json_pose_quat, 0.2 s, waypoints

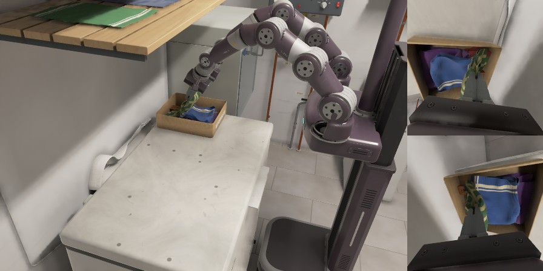R 636 -83 155, 44 14 -89, -90 0 -44, 2. L 637 29 163, 44 -17 -88, 90 -1 44, 4. Base. Camera 175 1255 812, 26 -80 -54, -95 -32 2
{"right": {"position": [0.636, -0.083, 0.155], "rotation": [0.211, -0.697, 0.676, -0.111], "gripper": 0.002}, "left": {"position": [0.637, 0.029, 0.163], "rotation": [0.218, 0.703, 0.669, 0.103], "gripper": 0.004}, "base": [0.000, 0.000, 0.000]}

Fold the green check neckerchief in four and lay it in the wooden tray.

{"right": {"position": [0.623, -0.082, 0.145], "rotation": [0.193, -0.700, 0.682, -0.091], "gripper": 0.000}, "left": {"position": [0.624, 0.030, 0.152], "rotation": [0.200, 0.706, 0.674, 0.084], "gripper": 0.006}}
